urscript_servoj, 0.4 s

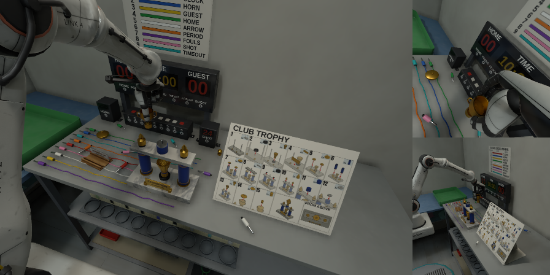R joints -9 26 95 20 30 -49, 728 168 180, 1 0 -100, 88 48 1, 49, tips 21 31 177, 34 101 178, 8 100 178, -14 59 80, -31 59 73. Torso joints 574. Base. Camera 92 -240 634, 77 16 -62, 26 -96 8
servoj([-0.1502, 0.4509, 1.6527, 0.3500, 0.5282, -0.8540])
rq_move(164)
set_thumb([0.021, 0.031, 0.177])
set_index([0.034, 0.101, 0.178])
set_middle([0.008, 0.100, 0.178])
set_ring([-0.014, 0.059, 0.080])
set_little([-0.031, 0.059, 0.073])
set_torso([0.574])
set_base([0.000, 0.000, 0.0000])

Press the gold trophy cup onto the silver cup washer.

servoj([-0.1444, 0.2554, 1.6895, 0.0629, 0.6599, -0.5350])
rq_move(191)
set_thumb([0.025, 0.068, 0.166])
set_index([0.031, 0.081, 0.173])
set_middle([0.008, 0.082, 0.172])
set_ring([-0.014, 0.060, 0.079])
set_little([-0.030, 0.059, 0.073])
